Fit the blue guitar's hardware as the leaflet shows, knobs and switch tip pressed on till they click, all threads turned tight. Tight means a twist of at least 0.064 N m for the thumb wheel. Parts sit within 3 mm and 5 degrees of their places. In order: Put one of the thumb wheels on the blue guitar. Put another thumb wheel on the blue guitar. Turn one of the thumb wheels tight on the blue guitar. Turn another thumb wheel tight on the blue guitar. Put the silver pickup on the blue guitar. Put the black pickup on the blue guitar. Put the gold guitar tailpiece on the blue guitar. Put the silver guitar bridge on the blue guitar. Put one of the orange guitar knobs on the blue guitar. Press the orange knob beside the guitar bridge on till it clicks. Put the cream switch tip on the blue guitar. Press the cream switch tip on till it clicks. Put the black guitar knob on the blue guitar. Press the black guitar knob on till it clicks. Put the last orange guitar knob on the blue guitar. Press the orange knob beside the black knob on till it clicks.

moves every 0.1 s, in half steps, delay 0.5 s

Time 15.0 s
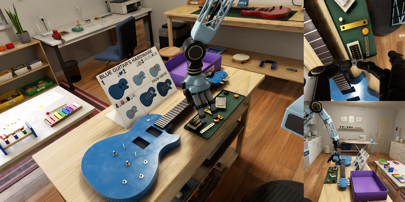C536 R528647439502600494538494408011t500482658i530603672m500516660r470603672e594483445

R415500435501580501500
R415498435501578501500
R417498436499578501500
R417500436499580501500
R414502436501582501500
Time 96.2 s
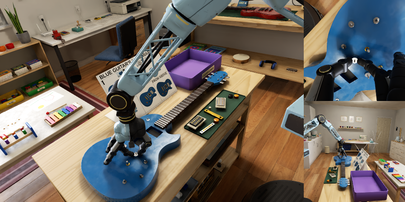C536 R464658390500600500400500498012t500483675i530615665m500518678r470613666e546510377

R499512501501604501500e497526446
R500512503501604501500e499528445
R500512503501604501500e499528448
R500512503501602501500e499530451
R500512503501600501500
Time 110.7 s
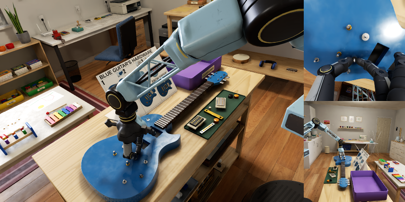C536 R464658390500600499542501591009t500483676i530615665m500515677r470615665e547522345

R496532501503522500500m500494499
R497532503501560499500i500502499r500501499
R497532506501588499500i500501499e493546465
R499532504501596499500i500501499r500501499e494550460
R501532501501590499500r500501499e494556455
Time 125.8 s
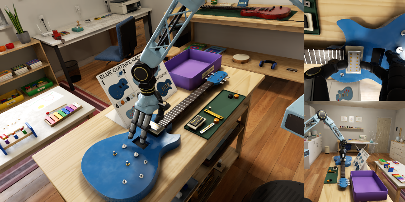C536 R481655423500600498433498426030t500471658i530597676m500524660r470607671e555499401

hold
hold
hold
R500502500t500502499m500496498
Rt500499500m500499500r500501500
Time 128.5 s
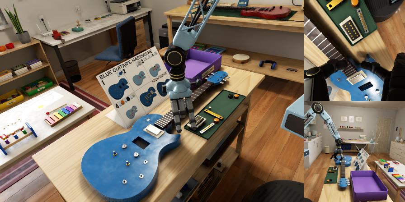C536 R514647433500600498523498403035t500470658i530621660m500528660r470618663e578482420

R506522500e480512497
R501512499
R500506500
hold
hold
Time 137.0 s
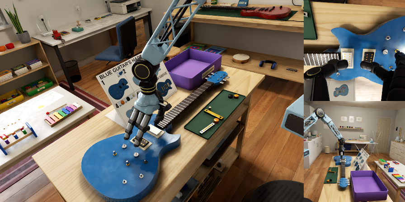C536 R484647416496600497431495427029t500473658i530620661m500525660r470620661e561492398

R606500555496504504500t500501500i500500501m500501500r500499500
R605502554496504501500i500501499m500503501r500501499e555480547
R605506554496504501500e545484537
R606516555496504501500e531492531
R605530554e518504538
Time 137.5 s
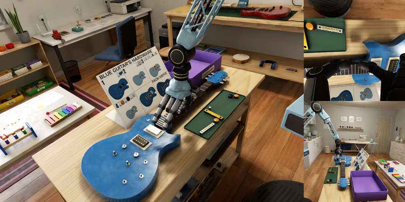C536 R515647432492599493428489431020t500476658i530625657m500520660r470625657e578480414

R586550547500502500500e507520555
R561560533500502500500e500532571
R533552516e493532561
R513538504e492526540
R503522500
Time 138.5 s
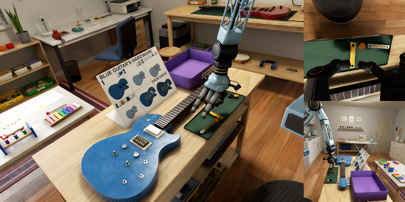C536 R556660453487599489426483435018t500478658i530624657m500519660r470625657e592482441

hold
R499516499
R499532499
R497536500
R497528500
R500522500
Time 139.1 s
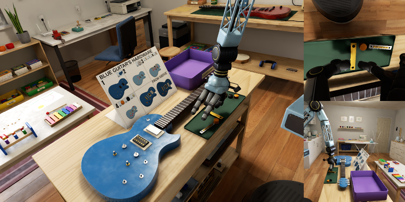C536 R556662453487599489426483435018t500478658i530624657m500519660r470625657e591483442

R500518500
R500510500
hold
hold
Rt500502500m500499500
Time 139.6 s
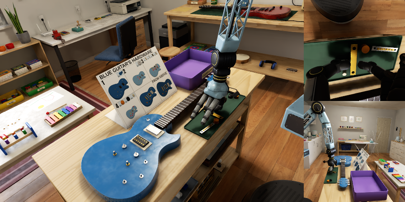C536 R555669453488599489426484435018t500478658i530624657m500519660r470625657e589488448

Rt500506500m500495500
R500500500
Rm500495500
Rt500499500m500499500
Rt500501498i500498502m500497498r500498502
Rt500502498i500495504m500495497r500494505
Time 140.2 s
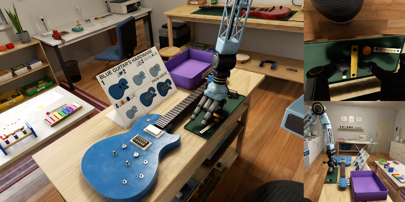C536 R555671453488599489426483435018t500478658i530624657m500519660r470625657e589490451

Ri500493506r500493506
Rt500503499i500492506m500495498r500493506
Ri500492506m500494498r500492506
Ri500492506r500492506
R500496500t500503498i500492505r500492506
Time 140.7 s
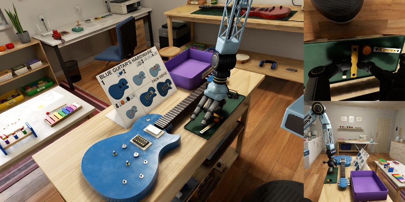C536 R555671453487599489426483435011t500481658i530624657m500516660r470624657e589490451

R500472500i500492505r500492505
R494442497i500492505
R477416486t500504498i500492505m500494497r500497502
R459406473i500492504r500495502e516438402
R431418456i500491504e510454417
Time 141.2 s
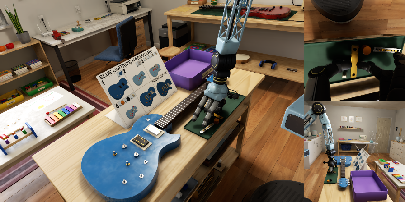C536 R555671453487599489426483435011t500481658i530612666m500516660r470612667e589490451

R409440443e497476438
R393468435501498499500i500496502r500495503e477498460
R387484429501496499500r500494503e462510467
R387494429e446520460
R387498429500496500500
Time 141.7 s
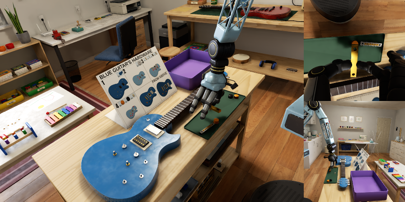C536 R549653449487599489426483435011t500481658i530600674m500515660r470603673e592479435

R385500431501496499500
R388498431501496499500
R388498431501496499500
R388498431
R388500431503496500500e441540441
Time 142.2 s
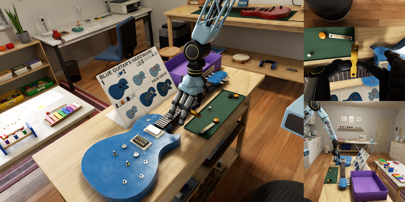C536 R522647432489599490427485434011t500481658i530595676m500515660r470596676e585477422

R388500431503496500500e442544439
R387498429503496500500e445548445
R387500432503496500500e446552452
R388500431501496501500e446556452
R393502432500496500500e446560455
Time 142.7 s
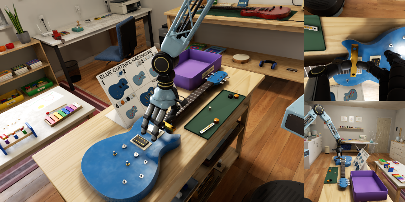C536 R492647414492599491429488431011t500481658i530594676m500515660r470595676e569486408

R404504441500496500500
R421508452501498501500
R449514469501498501500
R476518484
R493516496
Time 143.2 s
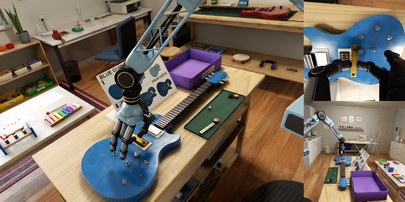C536 R463647396494600493431490428011t500481658i530594676m500515660r470595676e554499393

R499508499
hold
hold
hold
hold
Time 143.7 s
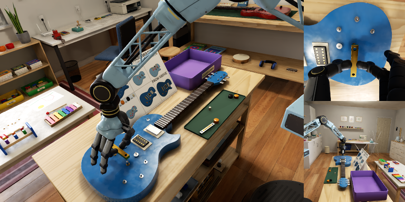C536 R448651387495600493433492427011t500481658i530594676m500515660r470595676e545512386

hold
R501500501499500499500
R503502500499500496500
R503510500
R501518499
R500522500
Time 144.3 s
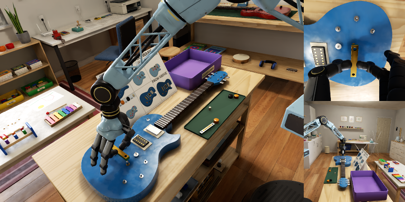C536 R448651387494600493433491427011t500481658i530594676m500515660r470595676e544512387

R500524500
R500524500
R500522500
R501514499
hold
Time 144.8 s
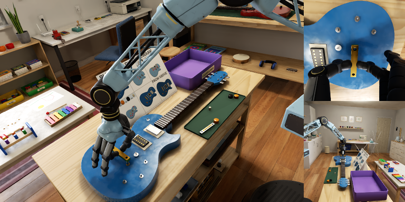C536 R448654387496600493432492427011t500481658i530594676m500515660r470595676e543514387

hold
Rt500503499m500495497
R501500501t500501500m500498499
Rt500499500m500501500
hold
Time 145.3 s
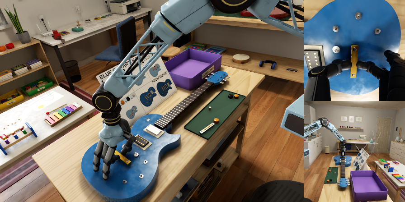C536 R448659387496600493432492427011t500481658i530594676m500515660r470595676e541518387

Rt500498500m500501500
R500498500i500513494m500503500r500512494
Ri500517491r500517491
Ri500517490r500520487
R501494501i500516489r500515490
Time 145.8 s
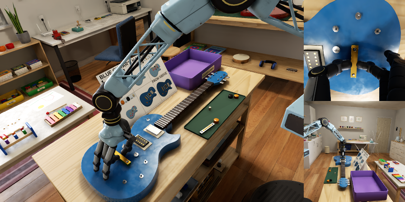C536 R448659387496600493433492427011t500481658i530594676m500515660r470595676e541518387

R506470503500498500500i500514490r500513490
R517446508500496500500i500510492
R551440523500488500500i500505495r500504496
R589454541501476499500r500503497e552424527
R613470554501460499500i500502498r500504497e559424540
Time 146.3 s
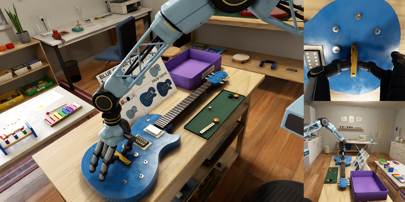C536 R448659387496600493433492427015t500480658i530611667m500518660r470613666e541517387

R622484554503446497500
R624494556503438497500r500503497
R624498557503434497500
R626500558503434497500
R626500558503434500500
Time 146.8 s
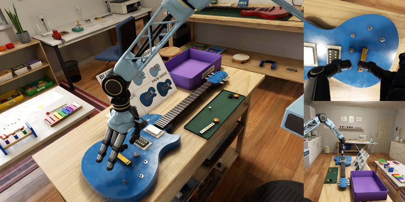C536 R461648393496600493442492419016t500480658i530623657m500519660r470621660e549505391

R624500557503434500500e559456551
R626500555503434500500e561460547
R626504555504436499500e561466547
R624508557501440499500e559472548
R622518557501450499500e551480545
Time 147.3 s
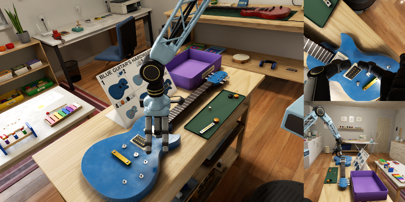C536 R493646407500600495495495400016t500480658i530625656m500519660r470625657e565489405

R616532554501464499500e535490544
R592552541501480499500e506510537
R564564527e477526528
R533558513499498499500e466530517
R511540506e467524507
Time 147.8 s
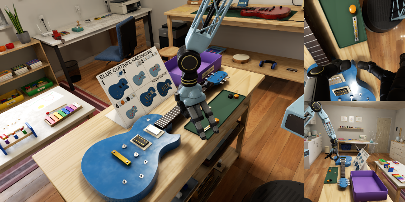C536 R525647422501600497550497413016t500480658i530625656m500519660r470625657e581479418

R501522501e477514500
R501512501e487508499
R500504500e496504499
Re499500499
hold
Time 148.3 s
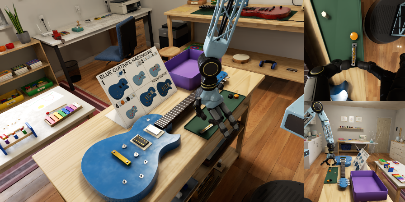C536 R543660429501600497561497421016t500480658i530625656m500519660r470625657e582482427

R500500500
hold
hold
R500516500
R501530501
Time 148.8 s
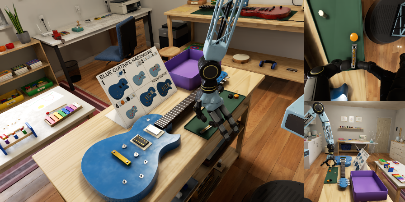C536 R543663429502600497561497421016t500480658i530625656m500519660r470625657e579484428

R501534501
R501528501
R503522500
R500520500
hold
R500504500
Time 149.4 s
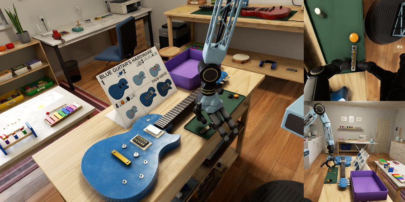C536 R543667430502600497561497421016t500480658i530625656m500519660r470625657e576486428

hold
Rt500504500m500496500
Rt500505500m500495500
Rt500505500m500495500
Rt500504500m500495500
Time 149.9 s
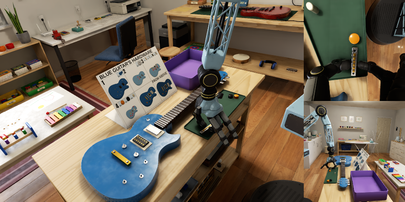C536 R543672430502600497561497421016t500480658i530625656m500519660r470625657e572491429

Rt500499499m500498499
Rt500501498i500496503m500495497r500496504
Ri500493506r500493506
Rt500503499i500493506m500495498r500493506
Rt500503499i500493506r500492506
Ri500492506r500492506
Ri500492506r500492506
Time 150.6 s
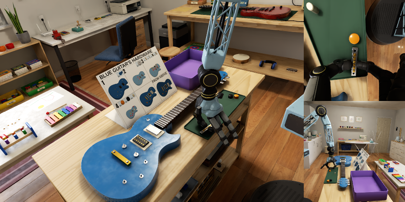C536 R543671430502600497561497421008t500483659i530625656m500515661r470625657e572490429

R500486500i500492505r500492505
R500460500i500492505
R490430496t500504498i500492505r500496503
R473408490i500492505m500495497r500494503
R446408480500504500500
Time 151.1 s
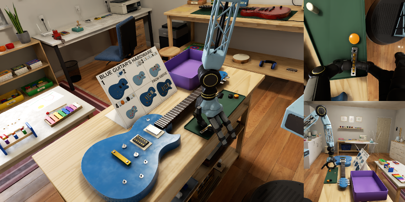C536 R543671430502600497561497421007t500483658i530615664m500513660r470615665e572490429

R418424469501510499500i500496502r500497501
R397448459500522500500i500497501r500496502
R384470455500534500500
R383486456500548500500
R381494455500558500500e438532449
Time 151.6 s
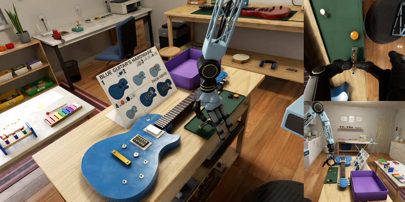C536 R541659429501600497561497421007t500483658i530603672m500513660r470606671e581482427

R383500453499562501500e436536445
R383500453499564501500
R381500455500564503500
R381500455501564501500
R383500453501564501500
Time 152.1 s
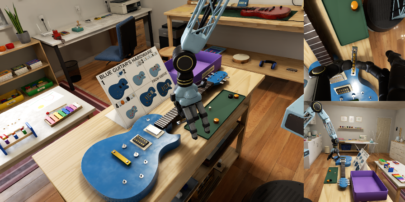C536 R515646419501600498540497408007t500483658i530598675m500513660r470599674e578481417

R384502455500564503500
R393504458500560503500e448556442
R408508465500554503500e453556448
R432512475500540503500e465546462
R463518489500526503500
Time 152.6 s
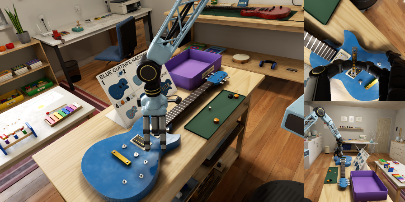C536 R484646407500600497483497401007t500483658i530598675m500513660r470599675e562492402

R486516497501514501500
R496512499500506500500
R499506499499502501500
hold
hold
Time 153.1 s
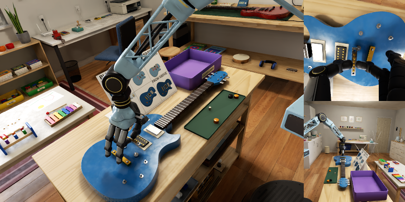C536 R459648396499600498438498422007t500483658i530598675m500513660r470599675e549506389

hold
hold
R501498501
hold
hold
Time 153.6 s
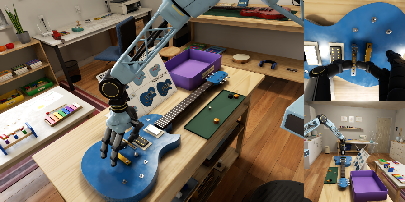C536 R456651396498600498432497426007t500483658i530598675m500513660r470599675e547509388

hold
R500504500503500500500
R500510500504500499500
R499518499504500499500
R500522500
R501522501
R501520501
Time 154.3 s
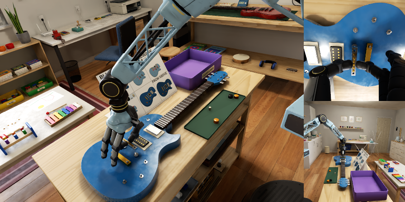C536 R457651396498600498433497426007t500483658i530598675m500513660r470599675e547508388

R501520501
R501520501
R500512500
R500504500
hold
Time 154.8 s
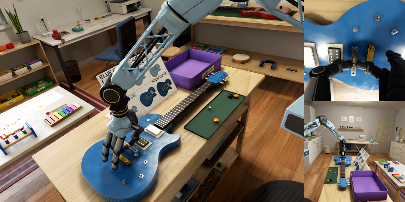C536 R456656396499600500433499426007t500483658i530598675m500513660r470599675e545511386

hold
Rt500502499m500497499
Rt500499500m500499500
Rm500501500
hold
Rt500498500i500502499m500502500r500502499
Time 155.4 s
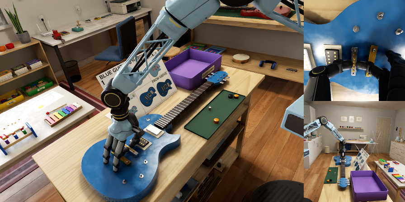C536 R456659396499600500433499426007t500483658i530598675m500513660r470599675e543514386

Ri500514492m500503500r500513492
Rt500499500i500519488r500516490
Ri500519488r500516490
R504484501i500513491r500513491
R508456506i500508494r500510492
R533440521t500497500i500504496m500503500r500507494
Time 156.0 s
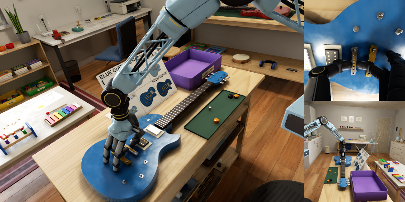C536 R456659396499600500433499426008t500482658i530598674m500514660r470599674e544514386

R566444544t500494500m500506500
R596462565499498499500i500502498e557426531
R610476574499496499500i500503497
R616490576499494499500i500503497
R616496576500494500500i500505496
